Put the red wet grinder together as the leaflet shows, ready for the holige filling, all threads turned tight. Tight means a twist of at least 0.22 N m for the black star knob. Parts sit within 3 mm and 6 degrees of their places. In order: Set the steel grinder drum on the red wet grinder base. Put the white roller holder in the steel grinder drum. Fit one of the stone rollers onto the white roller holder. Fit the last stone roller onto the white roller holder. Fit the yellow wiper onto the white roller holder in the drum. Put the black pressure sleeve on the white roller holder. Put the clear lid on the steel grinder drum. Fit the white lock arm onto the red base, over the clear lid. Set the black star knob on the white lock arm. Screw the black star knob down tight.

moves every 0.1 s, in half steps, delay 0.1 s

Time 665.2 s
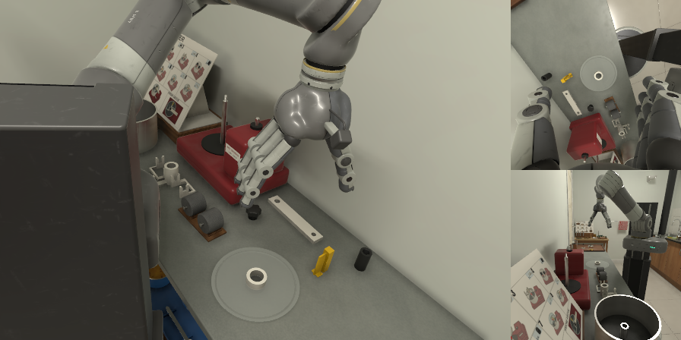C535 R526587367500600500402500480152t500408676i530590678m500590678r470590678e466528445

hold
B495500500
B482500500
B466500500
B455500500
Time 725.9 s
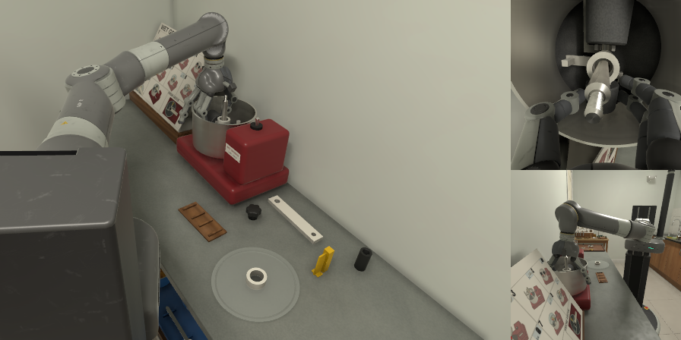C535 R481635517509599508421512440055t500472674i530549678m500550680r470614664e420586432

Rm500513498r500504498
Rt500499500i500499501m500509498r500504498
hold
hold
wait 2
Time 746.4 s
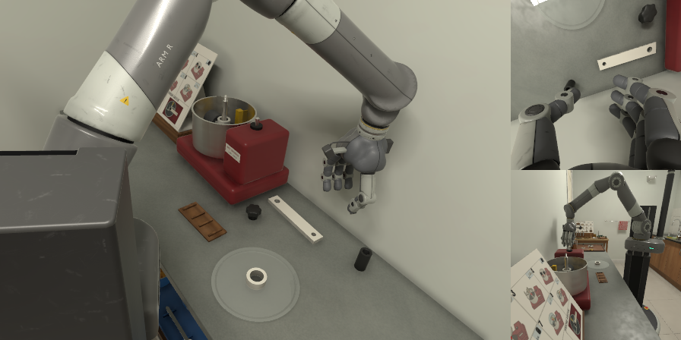C535 R570628413499600508473492596055t500460676i530538678m500538678r470538678e486513388

R565562449497508499500
R548554467497506499500
R531540481499504498500e528534511
R513520495e511518510
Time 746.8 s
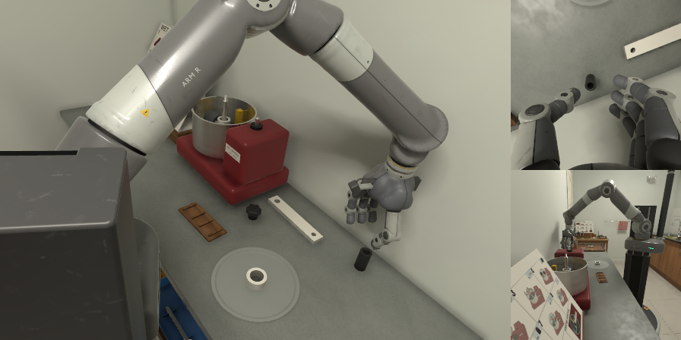C535 R584641401498600505479494598055t500460676i530538678m500538678r470538678e500523389

Re500504504
R498500501499500498500
hold
hold
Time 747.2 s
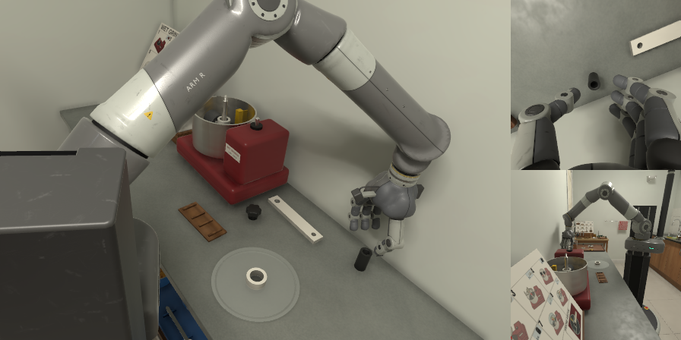C535 R586644400499600505480495598055t500460676i530538678m500538678r470538678e501526391

R500498500
R500498500
hold
hold
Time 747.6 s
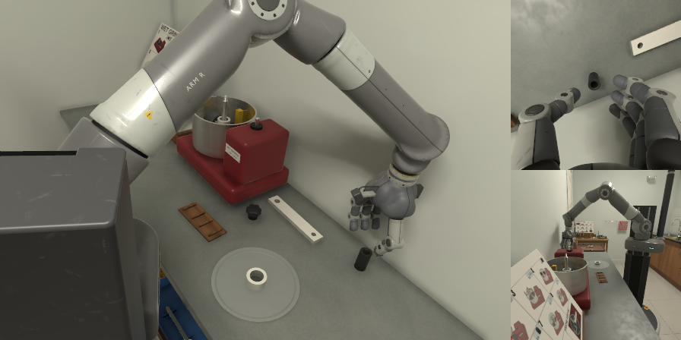C535 R586644401499600505480495598055t500460676i530538678m500538678r470538678e501526391

hold
R500520500
R502540499
R502548499
R502544499
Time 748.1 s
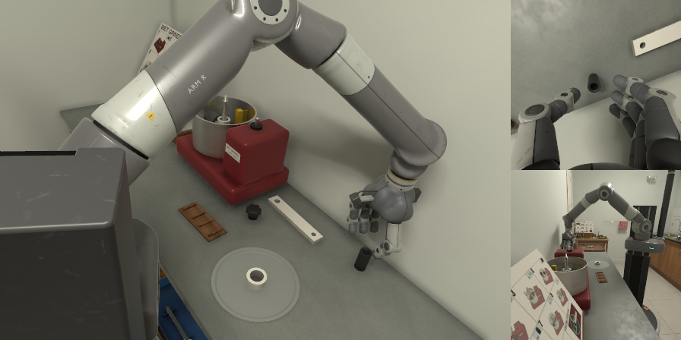C535 R586650400499600505480495598055t500460676i530538678m500538678r470538678e504529392

R500538500
R500530500
R500524500
R499518498
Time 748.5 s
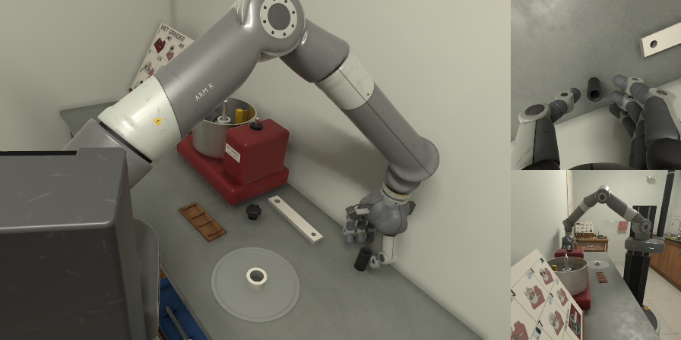C535 R586658401499600505480495598055t500460676i530538678m500538678r470538678e506533393

hold
hold
hold
hold
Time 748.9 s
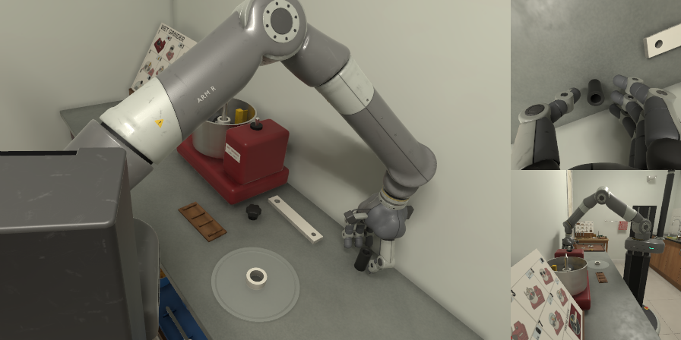C535 R586659400499600505480495598055t500460676i530538678m500538678r470538678e506533393

Rt500505500i500495500m500495500r500495500
R500500500t500512500i500488500m500487500r500487500
Rt500512500i500488500
Rt500512500i500489500m500489500r500488500
Rt500508498i500495499m500496499r500496499
Rt500503500i500497500m500496500r500496500
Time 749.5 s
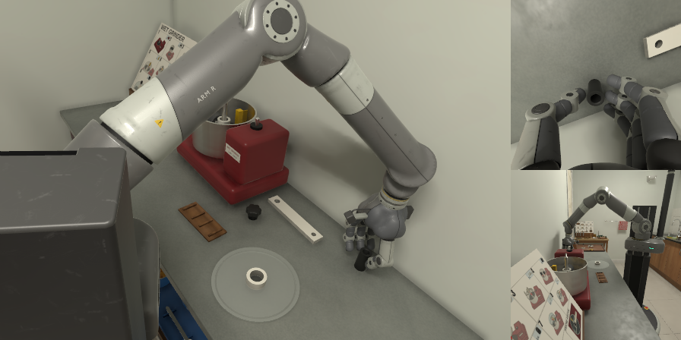C535 R586659400499600505480495598029t500472676i530525678m500525678r470524678e506533393

Rt500505498i500497499m500496499r500497499
Rt500510497i500495499m500493498r500494499
Rt500515495i500493498m500491497r500493498
Rt500513496
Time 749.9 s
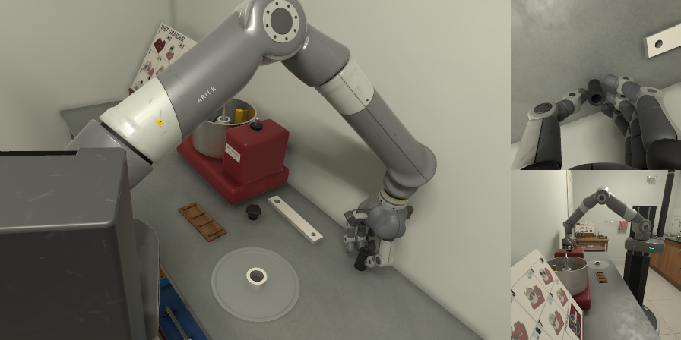C535 R586659400499600505480495598025t500476675i530521677m500525679r470520677e506533393

Rt500510497i500496499m500488497r500496499
Rt500505499i500499500m500489498r500499500
Rt500502500i500501501m500490498r500501501
R498498501t500500501i500503501m500492498r500503501
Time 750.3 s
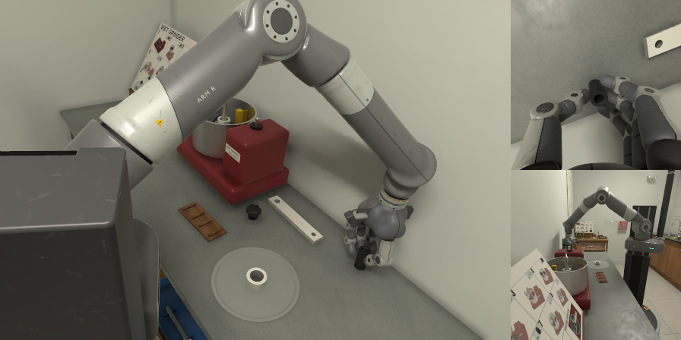C535 R586659400499600505480495598025t500478675i530516676m500526679r470516676e506533393

R490484506i500503501m500493498r500504501
R477466516t500500499i500503501m500494498
R455458534
R433460547t500501500i500502501m500495499
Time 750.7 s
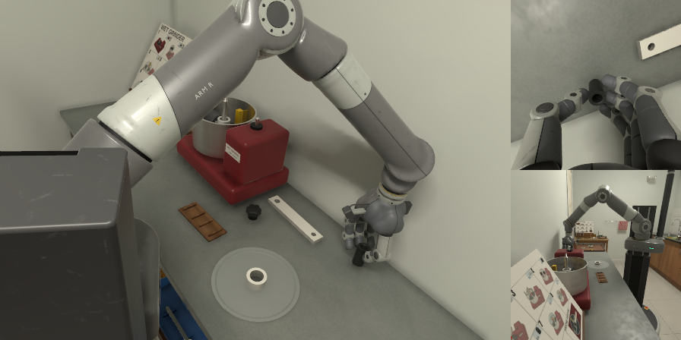C535 R583654403499600505480495598026t500475676i530520678m500525679r470519677e501528393

R422456556t500501500m500496499r500501500
R423450558t500503499m500495498e427458514
R425446557m500496499e429460510
R426442556t500503499e431460502
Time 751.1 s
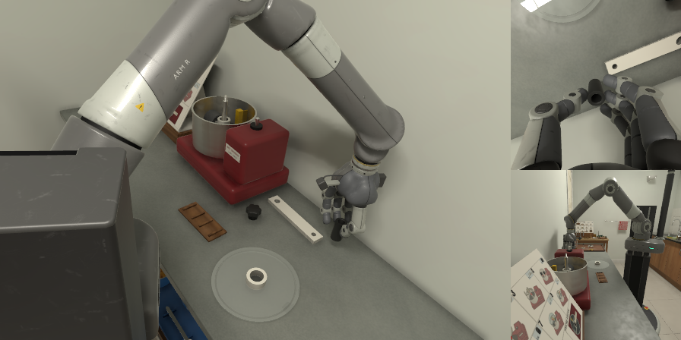C535 R568646414500600505480495598026t500474676i530521678m500524678r470520677e489520396

R431436556e434462495
R433434556i500500499m500495498e438466490
R436432557e442470488
R439432558
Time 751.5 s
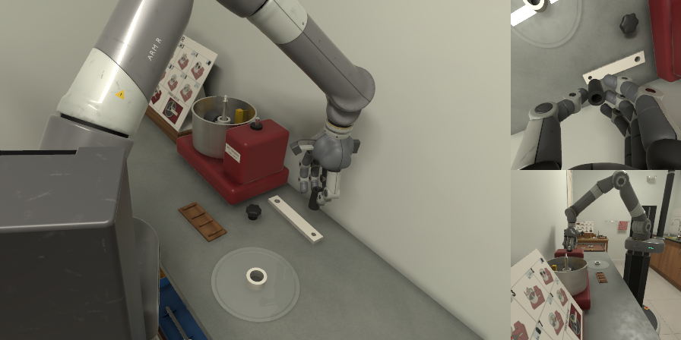C535 R552632426500600505480495598026t500475676i530521678m500524679r470520677e473511394

R442432558t500504499i500499500m500495499r500499500
R440432559t500506499m500494499r500498500
R441432561t500506498i500498500
R443434565i500499500
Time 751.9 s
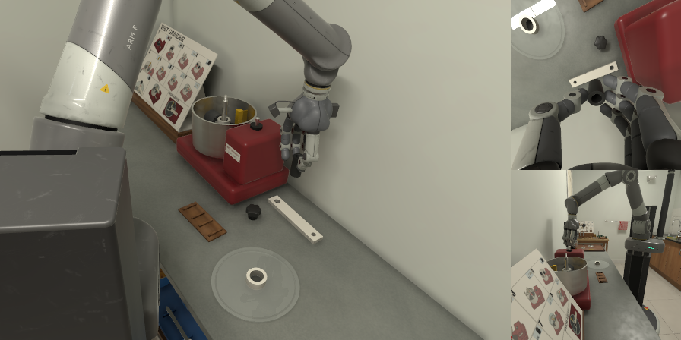C535 R537614441500600505480495598026t500475676i530520677m500524679r470519677e460504390

R445438568t500504499
R444440571t500502499i500501500m500494498r500501500
R444444573
R442448574t500501500m500495499e475510520
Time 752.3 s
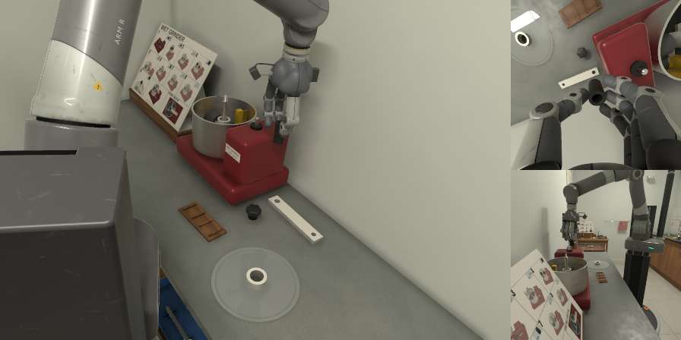C535 R524600457499600505480495598026t500475676i530519677m500525679r470519677e454503390

R441456580i500501500r500501500
R438464584m500495498
R441472584t500503499m500495498
R439478585m500496499
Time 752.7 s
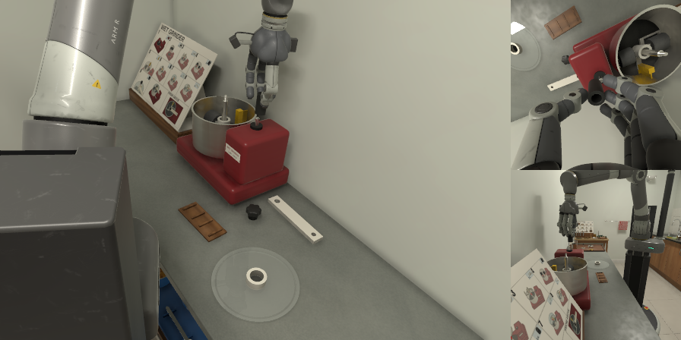C535 R511591475499600505480495598026t500474676i530520677m500524678r470520677e449508397

R438486586
R435496586m500495499
R439504581
R445510575
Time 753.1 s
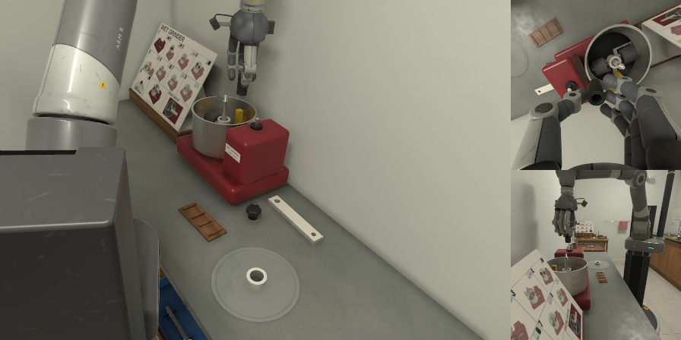C535 R497588494499600504480496598026t500475676i530521677m500524679r470520677e447517407

R457512556
R471514536e490526522
R487508517
hold
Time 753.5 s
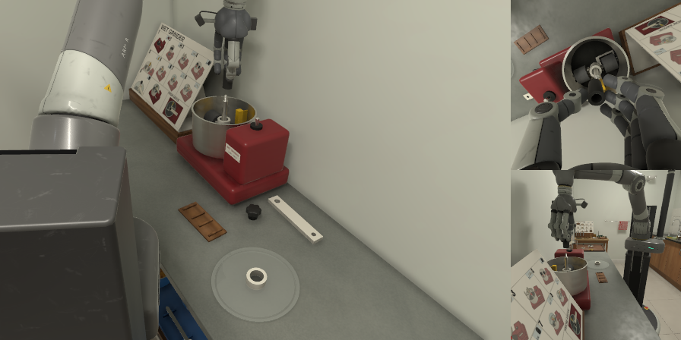C535 R488591505499600504480496598026t500475676i530521677m500524679r470520677e446523413

R502498499
hold
hold
hold
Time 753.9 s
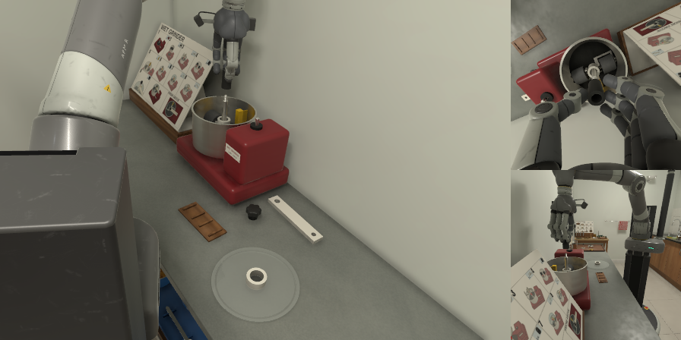C535 R488591505499600505480495598026t500475676i530521677m500524679r470520677e446523413

hold
R500512500
R501524502
R499530503
R501528502
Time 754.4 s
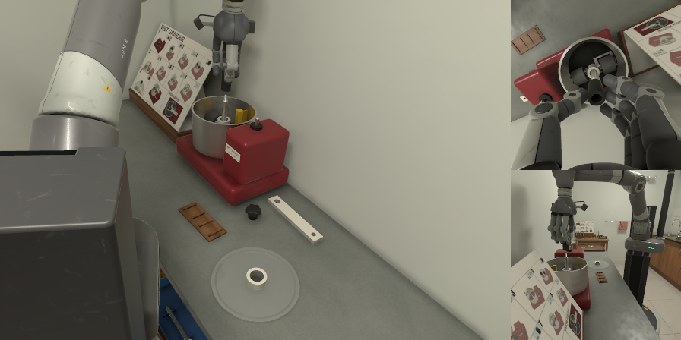C535 R488595505499600505480495598026t500475676i530521677m500524679r470520677e445523413

R500528500502500499500
R500528500
R500526500
R500528500
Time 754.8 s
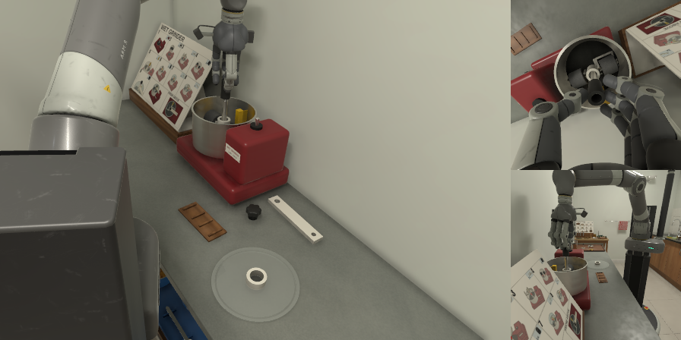C535 R488601505499600505480495598026t500475676i530521677m500524679r470520677e445524414

R500534500
R499538498
R500542500
R500542500
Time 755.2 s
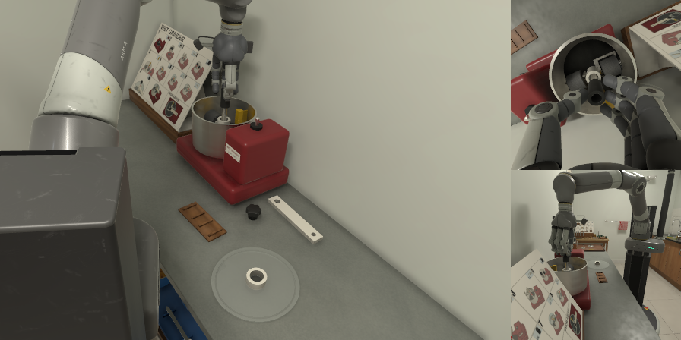C535 R488609505499600505480495598026t500475676i530521677m500524679r470520677e444526415

R500536500
R500526500t500504499i500499500
R500520500
R500516500r500499500
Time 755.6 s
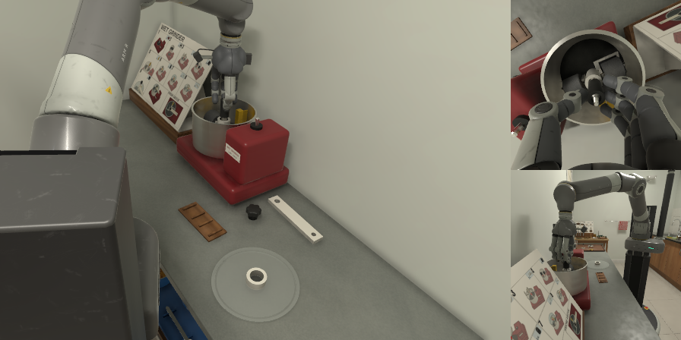C535 R488616505499600505480495598026t500474676i530520677m500524678r470520677e444527416

R500508500
hold
Rt500503499
Ri500501500r500501500
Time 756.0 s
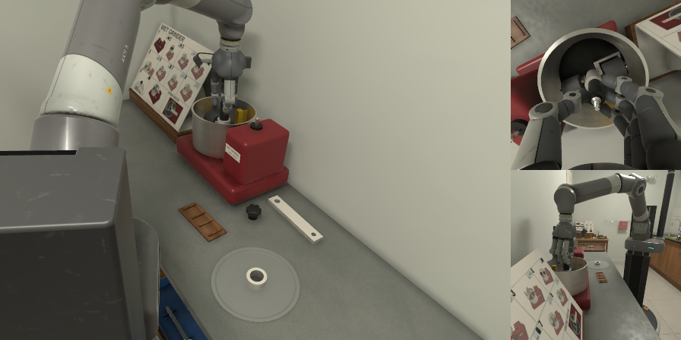C535 R488618505499600505480495598027t500474676i530521677m500524679r470520677e444527416

Rt500502499m500497499
Rt500501500i500501500m500499500r500501500
R500498500t500499500m500501500
Rt500498500i500502500m500502500r500502500
Rt500496500i500503500m500503500r500503500
Rt500495500i500505500m500504500r500505500
Rt500490500i500512501m500509500r500512501
Rt500492500r500512501
Rr500509500
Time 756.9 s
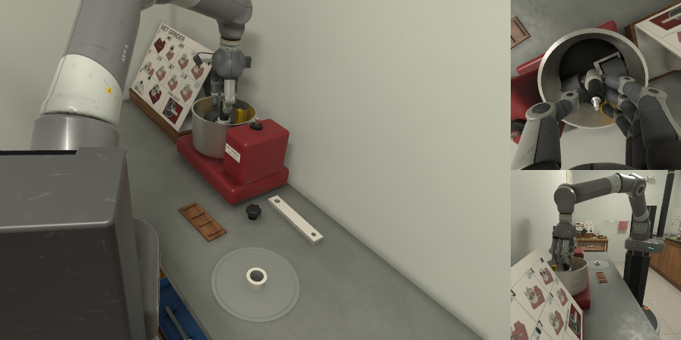C535 R488618505499600505480495598041t500467676i530529678m500531679r470528678e444527416

Ri500504500
R500496500t500497500i500504500m500502500r500503500
R500472500t500490499i500511499m500510499r500511500
R501444497t500489499i500511499m500511499r500511500e498488489
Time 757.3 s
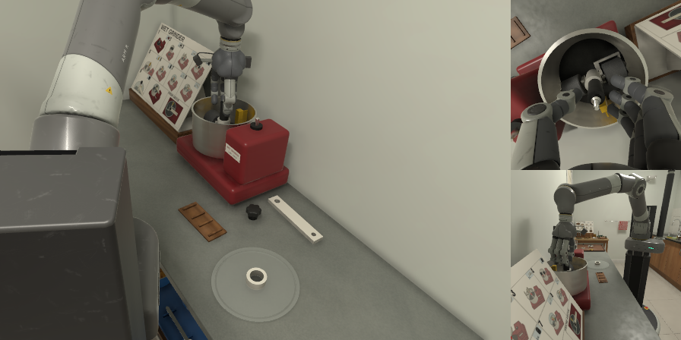C535 R488617505499600505480495598050t500462676i530535678m500535679r470535678e444526416

R505422481t500491500i500509500e497472479
R509414457m500504500e498454462
R518426426e496438442
R525450398498500501500e493430427
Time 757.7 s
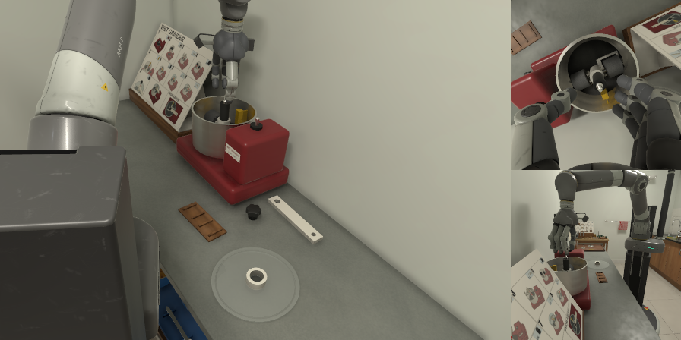C535 R489602501499600506480494598069t500453676i530545678m500545678r470545678e443520410

R527474386e494430420
R530492379
R530508379
R530516379
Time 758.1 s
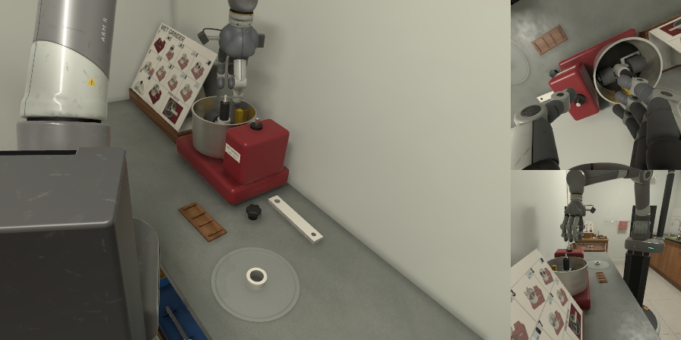C535 R495595477499600506479494598070t500452676i530546678m500546678r470545678e442505392

R528524383
R529532385
R529538385
R529540385
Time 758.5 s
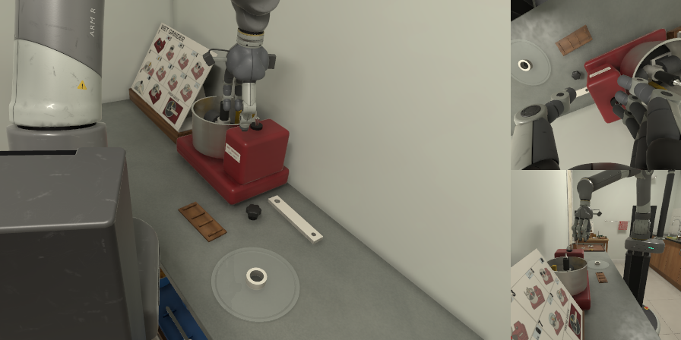C535 R502600451499600506480494598070t500452676i530546678m500546678r470545678e445495374

R526544389497500499500
R526550391
R527554393
R526558396497500499500
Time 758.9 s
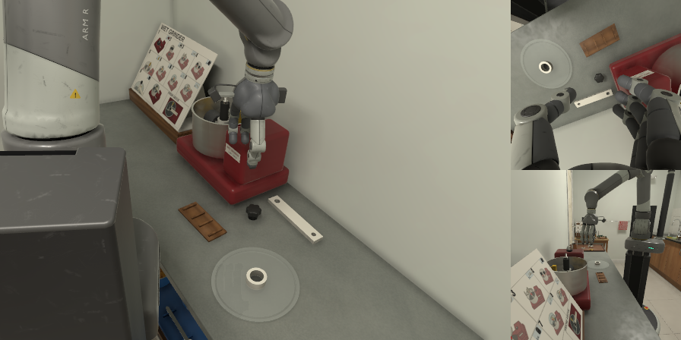C535 R509612422499600505479494598070t500452676i530546678m500546678r470545678e450490358

R525564398
R524568404e507504512
R523574407
R522578412
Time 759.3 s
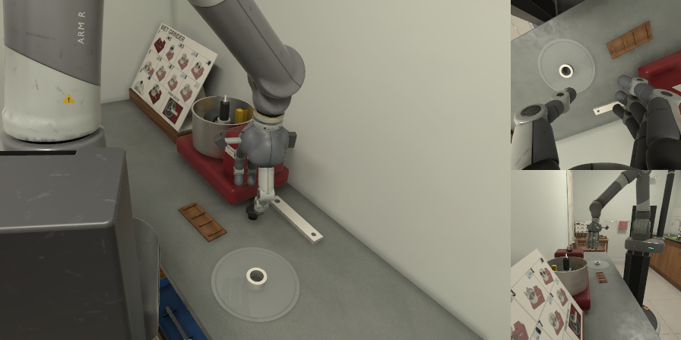C535 R514624402499600505479495598070t500452676i530546678m500546678r470545678e452491358

R519580423
R516580437
R510566459497500499500
R506548475
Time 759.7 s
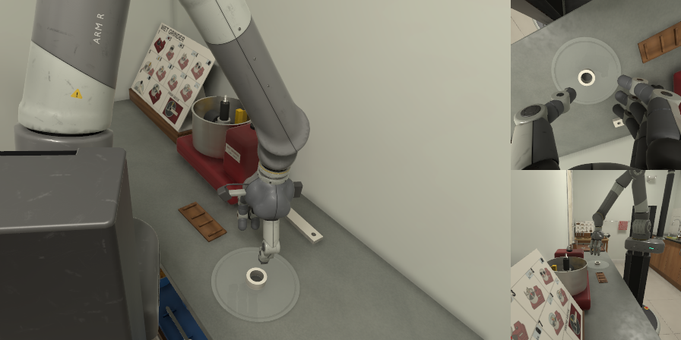C535 R518644384499600504480496598070t500452676i530546678m500546678r470545678e462496372

R503526489
hold
hold
hold
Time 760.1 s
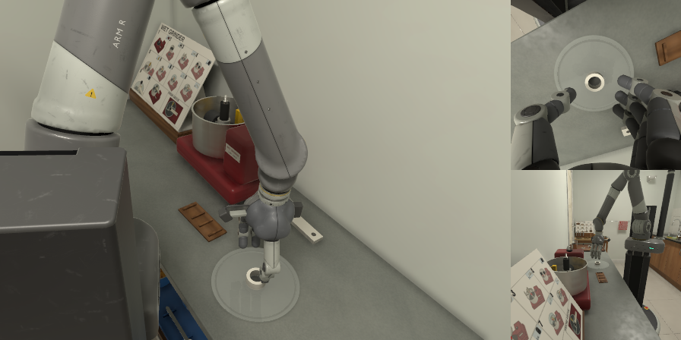C535 R519649382499600504479496598070t500452676i530546678m500546678r470545678e465497374

hold
hold
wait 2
R499500503
hold
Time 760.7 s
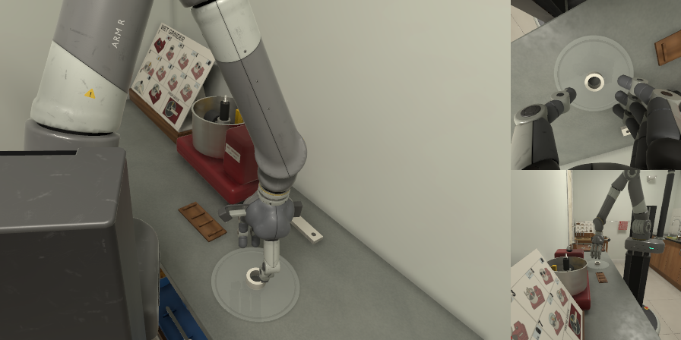C535 R519649382499600504480496598070t500452676i530546678m500546678r470545678e465497374

hold
hold
R502520499
R502542499
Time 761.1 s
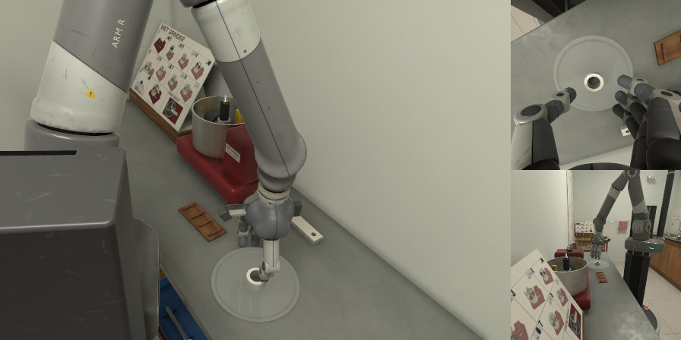C535 R519651382499600504480496598070t500452676i530546678m500546678r470545678e466498376

R502548499
R499546498
R499538498
R500530500
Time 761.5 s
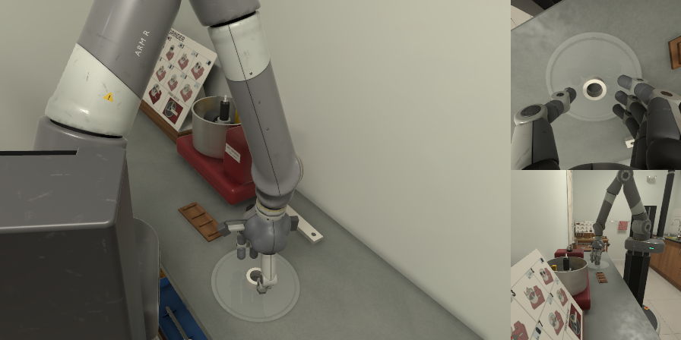C535 R519660382499600503480497598070t500452676i530546678m500546678r470545678e473502380

R501522502
R500516500
R500508500
hold
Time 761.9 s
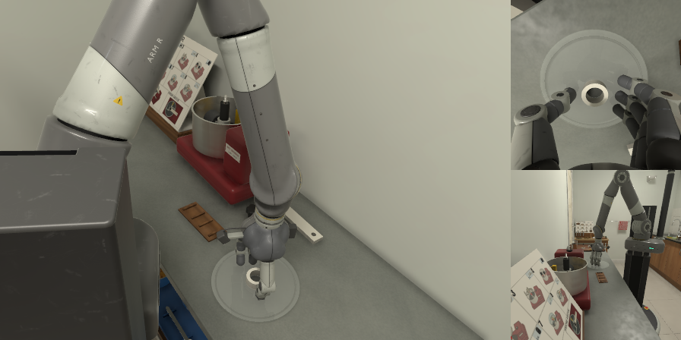C535 R519665382499600503480497598070t500453676i530546678m500546678r470545678e479505382

hold
Rt500508500i500492500m500492500r500492500
Rt500512500i500488500m500488500r500488500
R498502501503500501500t500512500i500488500m500488500r500488500
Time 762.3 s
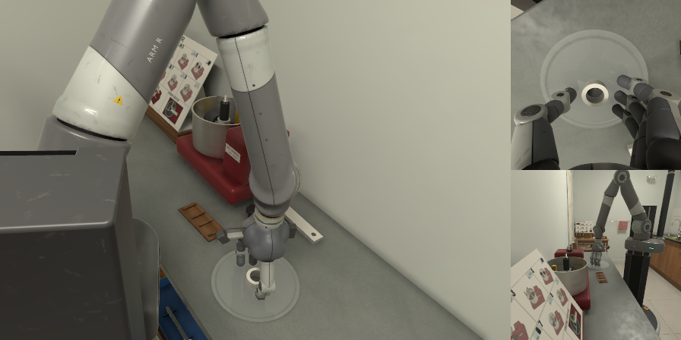C535 R519665382499600503480497598061t500455676i530540678m500540678r470539678e478506382

Rt500512500i500495500m500495500r500495500
Rt500505500i500495500m500495500r500495500
Rt500506500i500496500m500496500
Rt500503499i500498500m500498500r500499500
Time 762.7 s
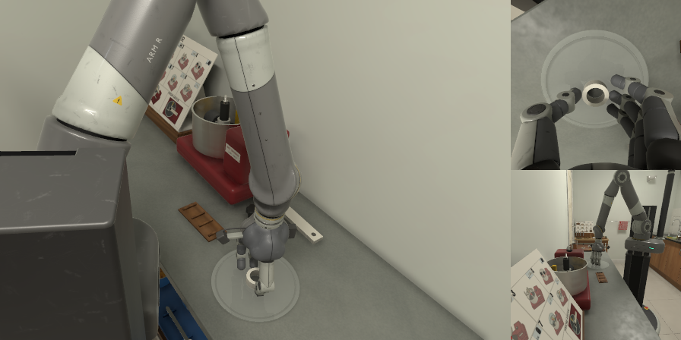C535 R519665382499600503480497598047t500462676i530532678m500533678r470532678e478505382

Rt500515496i500494498m500494498r500494498
Rt500525492i500489497m500488497r500489497
Rt500526492i500488497m500487497r500488497
Rt500521493m500484496
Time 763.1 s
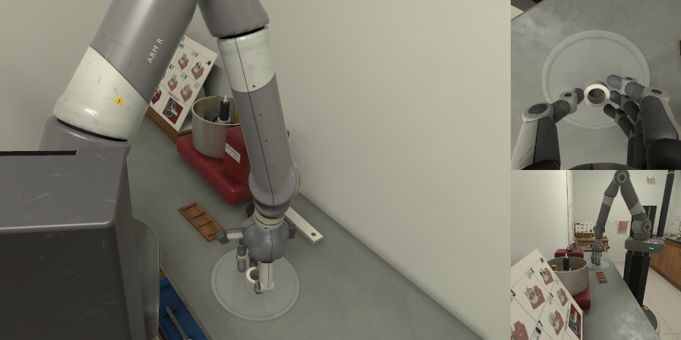C535 R519665382499600503480496598041t500470674i530523676m500535678r470523676e479505382

Rt500515496m500484497r500497500
Rt500508498i500502501m500485498r500502501
Rt500505499i500504501m500487498r500504501
Rt500502500i500506502m500489499r500505502
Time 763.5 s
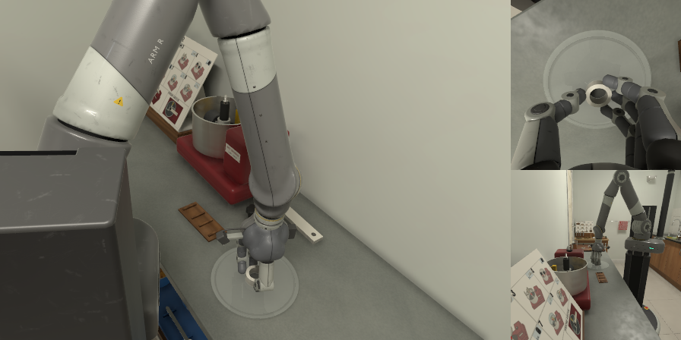C535 R519665382499600504480496598042t500471675i530521676m500536679r470522676e479505381

R500488500t500500501i500505502m500490499r500505502
R499462505i500504501m500491498r500504501
R497434514t500501500i500503501m500493499r500503501
R493410523t500501499
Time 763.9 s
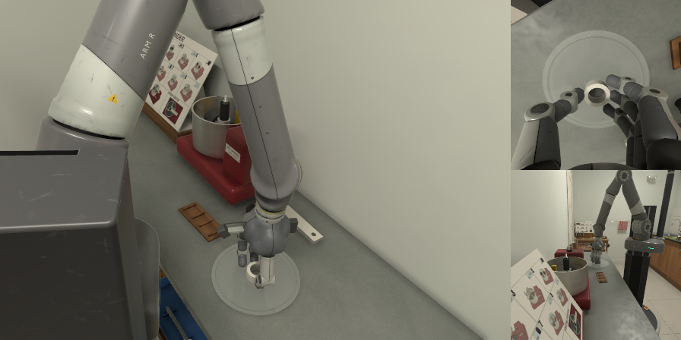C535 R518657384499600504480496598043t500467676i530526677m500534679r470527677e471501378

R492402533i500502500r500502500
R490402541
R489404551t500502500m500495499
R487406559
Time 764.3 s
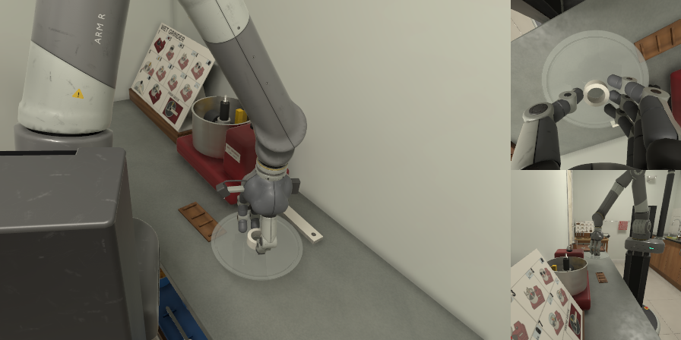C535 R516635392499600504480496598044t500466676i530528678m500533679r470528678e456492364

R486412569t500504499i500499500m500493498r500499500
R484418578t500505499
R480424584m500494499
R478432588t500504499m500495499
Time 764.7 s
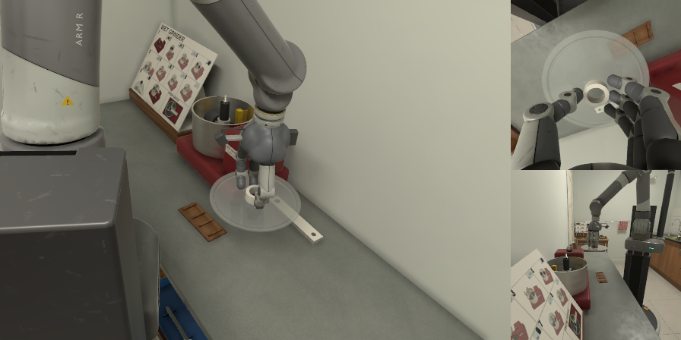C535 R512616409499600504480496598043t500466676i530527677m500532679r470527677e452490354

R477438593i500501500r500501500
R474446597500500500500t500503499m500495499
R474454600
R475460602
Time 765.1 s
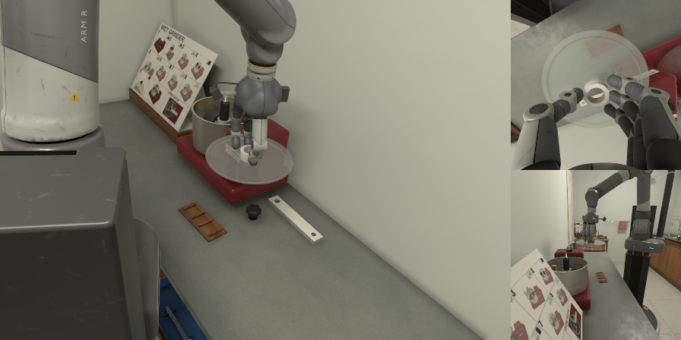C535 R507604430500600503480497598044t500466676i530528678m500533679r470528678e449491361

R476464603m500494498
R475470606t500505499i500499500m500493498r500499500
R473476607
R473482607t500506499
